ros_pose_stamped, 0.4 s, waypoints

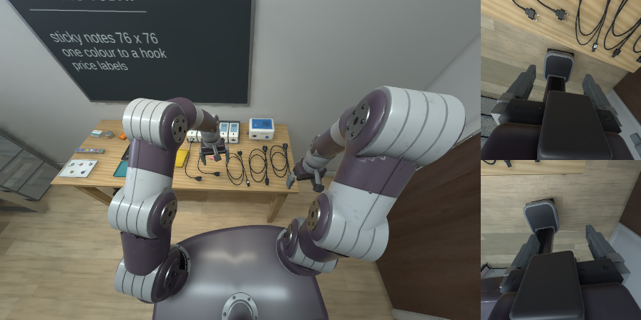R 286 -293 316, 0 0 -100, 0 -100 0, 94. L 461 42 296, 0 0 -100, 0 -100 0, 94. Base. Camera 8 -8 906, 58 -8 -81, -13 -99 0
right_pose: {position: {x: 0.2865, y: -0.2935, z: 0.3159}, orientation: {x: 1.000, y: 0.000, z: 0.001, w: 0.000}}
right_gripper: {position: 0.0940}
left_pose: {position: {x: 0.4612, y: 0.0420, z: 0.2957}, orientation: {x: 1.000, y: 0.000, z: 0.001, w: 0.000}}
left_gripper: {position: 0.0940}
base: {forward: 0.0000, left: 0.0000, turn_left: 0.000}

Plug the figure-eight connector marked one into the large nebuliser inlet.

right_pose: {position: {x: 0.2909, y: -0.2942, z: 0.3145}, orientation: {x: 1.000, y: 0.000, z: 0.000, w: 0.000}}
left_pose: {position: {x: 0.4655, y: 0.0413, z: 0.2938}, orientation: {x: 1.000, y: 0.000, z: 0.000, w: 0.000}}
base: {forward: 0.0781, left: -0.0205, turn_left: -0.204}
